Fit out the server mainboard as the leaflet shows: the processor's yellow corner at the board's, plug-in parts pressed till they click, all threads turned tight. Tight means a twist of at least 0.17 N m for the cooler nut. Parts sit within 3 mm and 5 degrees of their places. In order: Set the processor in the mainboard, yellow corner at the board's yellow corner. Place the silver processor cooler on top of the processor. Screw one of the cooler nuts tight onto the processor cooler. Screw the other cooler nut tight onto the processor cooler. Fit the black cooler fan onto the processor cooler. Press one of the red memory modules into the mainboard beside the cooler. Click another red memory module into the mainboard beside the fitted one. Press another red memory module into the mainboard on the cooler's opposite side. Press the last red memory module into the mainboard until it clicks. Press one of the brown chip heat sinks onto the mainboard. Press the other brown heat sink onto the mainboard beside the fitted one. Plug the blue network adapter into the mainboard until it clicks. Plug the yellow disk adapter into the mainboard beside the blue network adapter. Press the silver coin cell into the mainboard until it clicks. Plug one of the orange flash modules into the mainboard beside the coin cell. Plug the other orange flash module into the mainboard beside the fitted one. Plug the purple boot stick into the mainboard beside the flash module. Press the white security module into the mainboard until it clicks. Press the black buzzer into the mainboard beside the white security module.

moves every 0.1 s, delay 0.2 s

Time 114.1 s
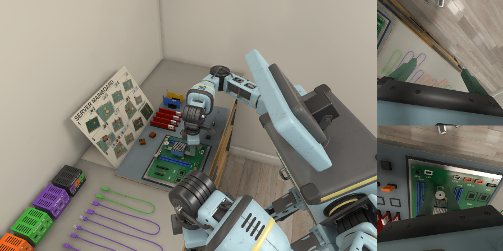C543 R508723443500600498516499401028e540673513 L505667321500600500517500402110e567630278

R500500500500465500483
R500500500500510500500
R500500500500544500500
R500500500500555500500e500498500
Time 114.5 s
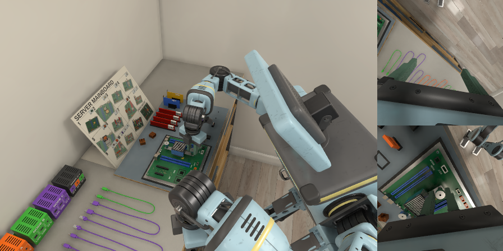C543 R508723443500600499577499437022e540673513 L505667321500600500518500402110e567630278

R500500500500556500500
R500500500500556500500
R500500500500556500500
R500500500500557499500e499498499
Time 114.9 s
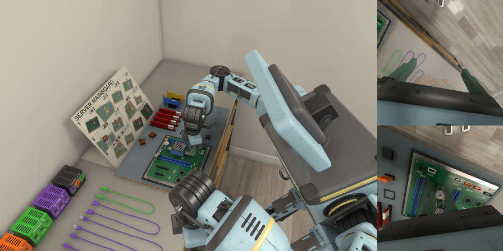C543 R508723443500600499514499401021e540673513 L505666321500600500517500402110e567630278

R500500500500557499500
R500500500500556500500
R500500500500556500500
R500500500500556500500e500498500
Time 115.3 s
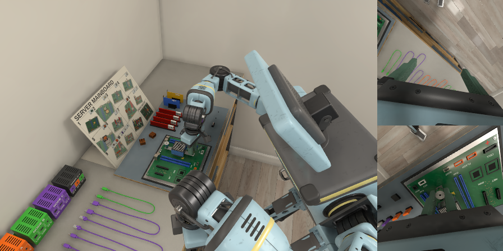C543 R508723443500600499442499419021e540673513 L505667321500600500517500402110e567630278

R500499500500555500500
R500499500500555500500
R500499500500556500500e500498500
R500499500500556500500
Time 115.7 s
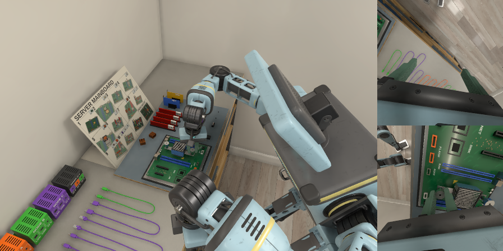C543 R508723443500600499400500501021e540673513 L505666321500600500517500402110e567630278

R500499500500556500500
R500499500499557500500
R500499500499556500500e501498501
R500499500500556500500
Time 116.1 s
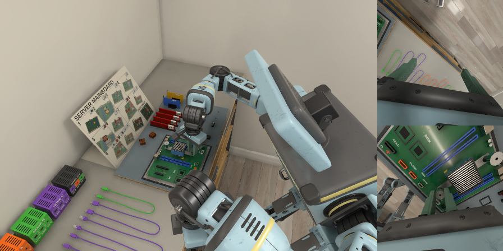C543 R508723443500600499435500576021e540673513 L505667321500600500517500402110e567630278

R500499500500556500500
R500499500499556500500e500498499
R500499500499557500500
R500499500499557500500
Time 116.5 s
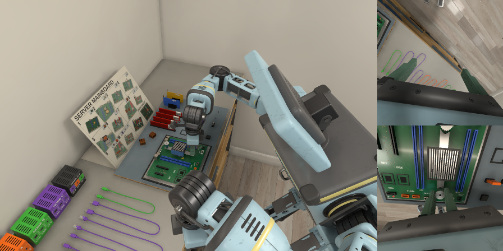C543 R508723443500600499514501599021e540673513 L505667321500600500517500402110e567630278

R500499500499556500500
R500499500500549500500e500498500
R500499500500528500500
hold
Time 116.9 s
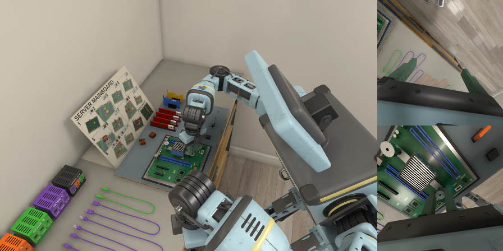C543 R508723443500600499578501562021e540673513 L505667321500600500517500402110e567630278

hold
hold
hold
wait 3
R500498500500476500510
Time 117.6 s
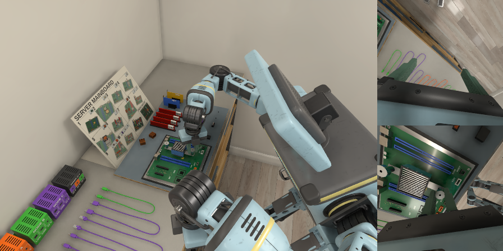C543 R508723443500600499595500532021e540672513 L505667321500600500517500402110e567630278

R500499500500453500507
R500499500500445500500e500499500
R500500500500444500500
R500500500500444500500
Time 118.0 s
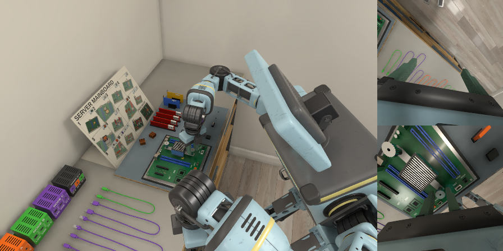C543 R508723443500600499571501570028e540673513 L505667321500600500517500402110e567630278

R500501500500444500500
R500501500500443500500e500497500
R500500500500444500500
R500499500500444500500
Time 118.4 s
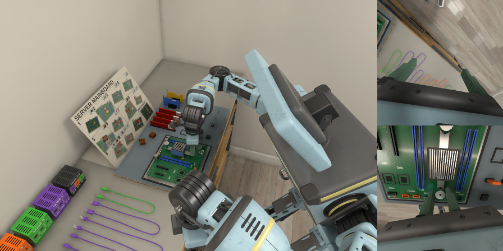C543 R508723443500600499494501600028e540673513 L505667321500600500517500402110e567630278

R500500500500444500500
R500500501500444500500
R500500500500444500500e501499502
R500500500500445500500
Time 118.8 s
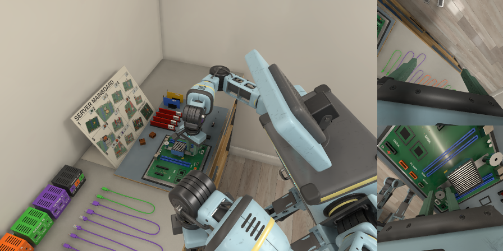C543 R508723443500600499420501560028e540673513 L505667321500600500517500402110e567630278

R500500500500444500500
R500500500500444500500
R500500500500444500500e501498502
R500500500500444500500
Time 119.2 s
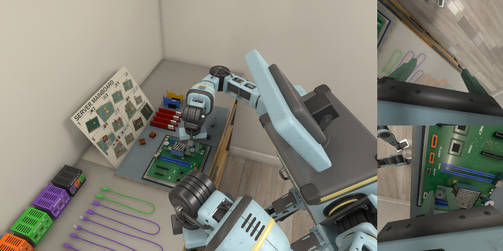C543 R508723443500600499402500479028e540673513 L505667321500600500517500402110e567630278

R500500500500444500500
R500500500500444500500
R500500500500444500500e500499500
R500500500500444500500
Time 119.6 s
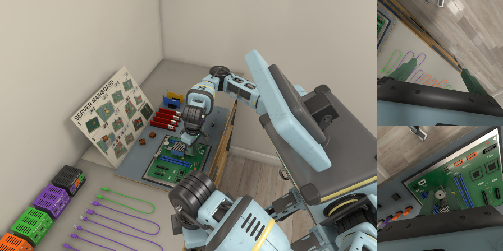C543 R508723443500600499451499413028e540673513 L505667321500600500517500402110e567630278

R500500500500444500500
R500500500500449500483
R500500500500487500500e500498500
R500500500500532500500
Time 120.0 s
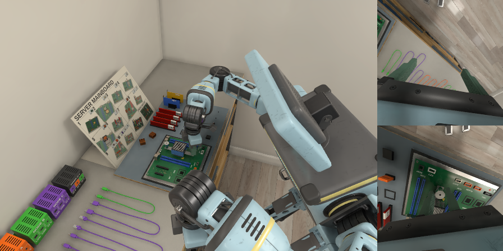C543 R508723443500600499533499406025e540674513 L505667321500600500517500402110e567630278

R500500500500552500500
R500500500500556500500
R500500500500557500500e500498500
R500500500500557500500
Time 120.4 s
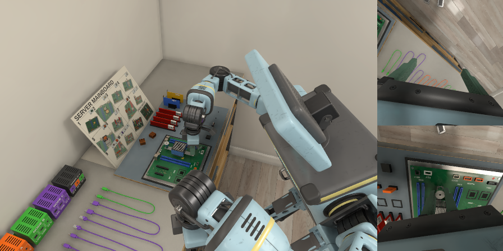C543 R508723443500600499489499401021e540673513 L505667321500600500517500402110e567630278

R500500500500557500500
R500500500500556500500e499498499
R500500500499557500500
R500500500499557500500
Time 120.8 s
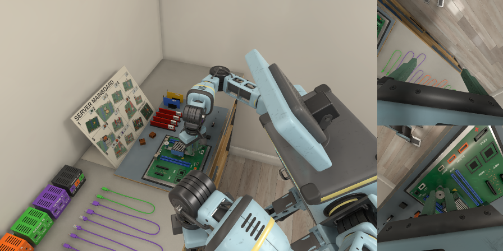C543 R508723443500600499417500444021e540673513 L505667321500600500517500402110e567630278

R500500500500557500500
R500500500500557500500e500498500
R500500500500557500500
R500500500500556500500
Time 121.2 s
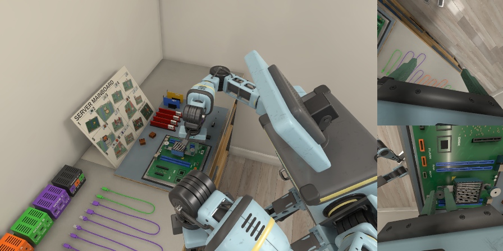C543 R508723443500600499404500527021e540673513 L505667321500600500517500402110e567630278

R499500500500556500500
R499500500500557500500e500497500
R499500500500557500500
R499500500500557500500
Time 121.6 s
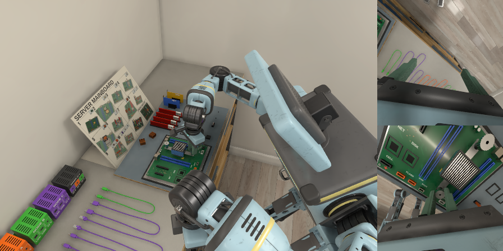C543 R508723443500600499448501586021e540673513 L505667321500600500517500402110e567630278

R499500500500556500500
R499500500499557500500e501497501
R499500500499557500500
R499500500500556500500
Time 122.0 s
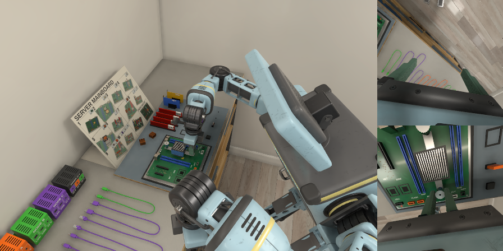C543 R508723443500600499542501591021e540673513 L505667321500600500517500402110e567630278

R499500500500548500500
R499500500500537500500
R500500500500528500500
R500500500500521500500
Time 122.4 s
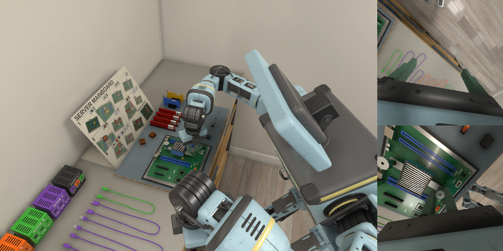C543 R508723443500600499593500538021e540673513 L505667321500600500517500402110e567630278

R500500500500512500500
hold
hold
hold
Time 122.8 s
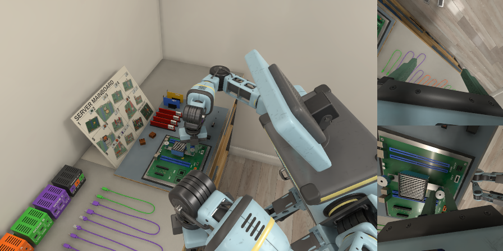C543 R508723443500600499599500514022e540673513 L505667321500600500517500402110e567630278

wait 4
R500501500500507500500e500497500
R500502500500513500500
R499502500500514500500
R499502500500512500500
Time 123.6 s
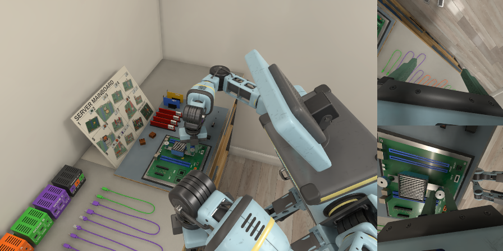C543 R508723443500600499599500510022e540672513 L505667321500600500517500402110e567630278

R500502500500507500500
hold
hold
R500502500500506500500
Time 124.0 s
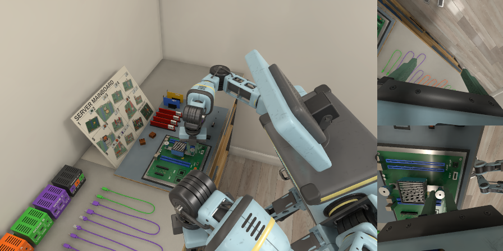C543 R508723443500600499600500495021e540672513 L505667321500600500517500402110e567630278

R500502500500511500500
R500502500500508500500
hold
hold
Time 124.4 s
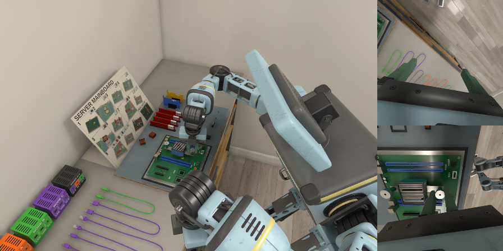C543 R508723443500600499599500487021e540672513 L505667321500600500517500402110e567630278

R500500500500500500500
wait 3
R500500500500500500510
R500500500500500500507
hold
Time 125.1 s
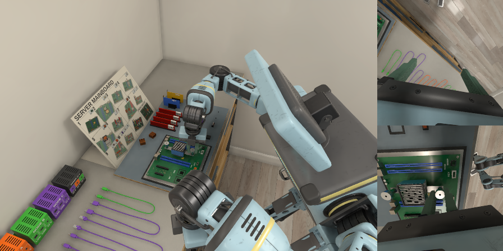C543 R508723443500600499599500485021e540673513 L505667321500600500517500402110e567630278

hold
R500497501
R500490503
R500484508
R501484519500497500500
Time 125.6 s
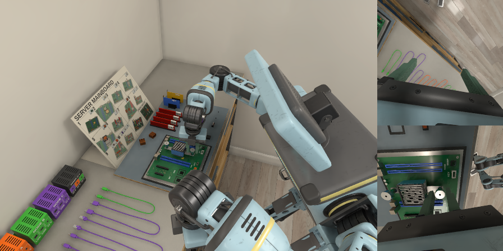C543 R508722443500600499599500485028e540672513 L505667321500600500517500402110e567630278

R502487533500493500536
R503494547500487500500
R504499555500482500500
R504500559500480500500
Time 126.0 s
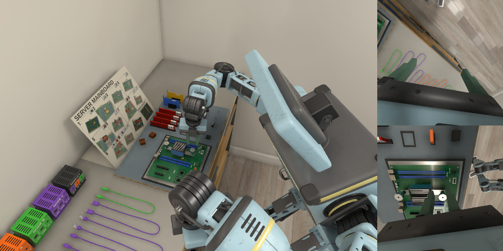C543 R508716451500600499600500490031e546671518 L505667320500600500517500402110e567630278

R504501560500479500500
R504501559500479500500
R504500559501478500500
R503500559501478500500
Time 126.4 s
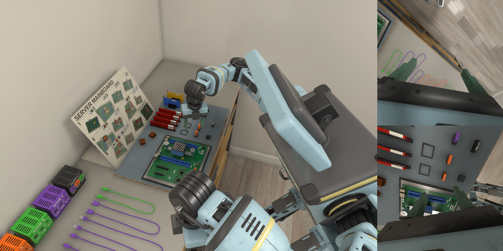C543 R510716477499600498598501519064e566671530 L505667321500600500517500402110e567630278

R503500560501478500500
R504500560500478500500e527501505
R504501557500480500500e522502504
R503505550501483500500e516501502
